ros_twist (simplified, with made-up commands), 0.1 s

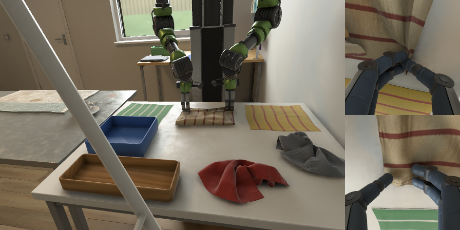R 222 -116 20, 0 0 -100, 100 1 0, 30, tips 0 -24 145, 12 23 146, -12 23 146. L 232 92 28, 14 0 -99, -99 3 -14, 0, tips 0 8 144, 12 -1 145, -12 -2 145. Base. Camera 1228 40 451, -88 -21 -42, -19 98 -7

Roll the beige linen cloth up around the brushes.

right_twist: {linear: {x: -0.001, y: 0.000, z: -0.010}, angular: {x: 0.00, y: 0.00, z: 0.00}}
right_gripper: {position: 0.030}
right_thumb: {thumb_x: 0.000, thumb_y: 0.000, thumb_z: 0.000}
right_index: {index_x: 0.000, index_y: 0.000, index_z: 0.000}
right_middle: {middle_x: 0.000, middle_y: 0.000, middle_z: 0.000}
left_twist: {linear: {x: 0.000, y: 0.000, z: 0.000}, angular: {x: 0.00, y: 0.00, z: 0.00}}
left_gripper: {position: 0.000}
left_thumb: {thumb_x: 0.000, thumb_y: 0.000, thumb_z: 0.000}
left_index: {index_x: 0.000, index_y: 0.000, index_z: 0.000}
left_middle: {middle_x: 0.000, middle_y: 0.000, middle_z: 0.000}
cmd_vel: {linear: {x: 0.000, y: 0.000}, angular: {z: 0.00}}
